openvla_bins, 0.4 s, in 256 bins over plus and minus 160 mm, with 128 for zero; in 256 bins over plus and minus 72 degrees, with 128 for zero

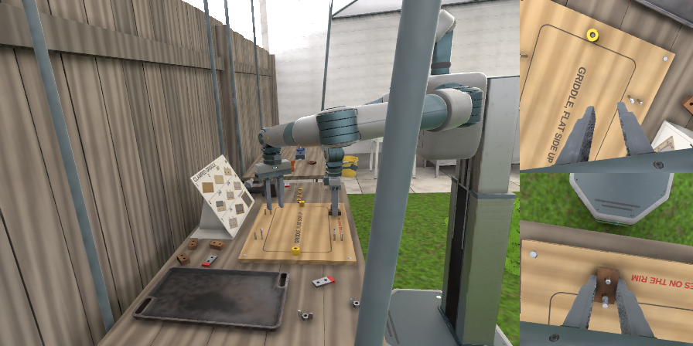R 331 167 1382, 7 96 26, -17 27 -95, 31. L 58 121 1178, 8 96 27, -94 16 -31, 36. Base. Camera 1372, -8 -96 -27

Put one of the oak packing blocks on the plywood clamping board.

128 128 127 128 128 128 83 121 129 144 128 125 127 136 128 128 128
